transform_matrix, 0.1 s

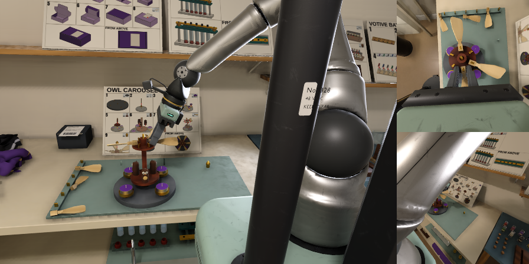R 416 300 987, 0 44 -90, 100 1 0, 18. Camera -304 291 1295, 92 -17 -36, -16 -99 4
matrix: -0.012 1.000 -0.005 0.416 0.897 0.013 0.441 0.300 0.441 0.001 -0.897 0.987; gripper: 0.018

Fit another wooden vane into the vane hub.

matrix: -0.011 1.000 -0.005 0.416 0.898 0.012 0.441 0.300 0.441 0.000 -0.898 0.987; gripper: 0.026
